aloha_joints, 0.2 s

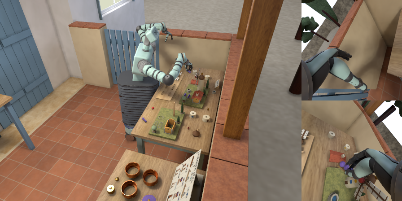R joints 81 64 -43 119 103 -91 62, 508 -114 206, 1 1 -100, 80 60 1, 9, tips 13 29 104, 20 49 105, 5 51 105. L joints 97 147 -53 142 132 -104 100, 290 433 302, 0 0 -100, -71 -71 0, 81, tips 13 10 103, 18 -89 104, 3 -90 105. Torso joints 162. Base. Camera 399 -1949 1231, -12 79 -60, 99 12 -4
[1.694, 2.568, -0.928, 2.470, 2.308, -1.807, 1.749, 1.00, 0.013, 0.010, 0.103, 0.018, -0.089, 0.104, 0.003, -0.090, 0.105, 1.412, 1.118, -0.752, 2.083, 1.790, -1.590, 1.086, 0.11, 0.013, 0.029, 0.104, 0.020, 0.049, 0.105, 0.005, 0.051, 0.105, 0.162, 0.000, 0.000, 0.000]

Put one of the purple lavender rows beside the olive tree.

[1.693, 2.568, -0.927, 2.471, 2.307, -1.807, 1.750, 1.00, 0.013, 0.010, 0.103, 0.018, -0.089, 0.104, 0.003, -0.090, 0.105, 1.349, 1.297, -0.684, 2.143, 1.870, -1.559, 1.068, 0.00, 0.014, 0.040, 0.100, 0.019, 0.044, 0.103, 0.005, 0.046, 0.103, 0.162, 0.000, 0.000, 0.000]
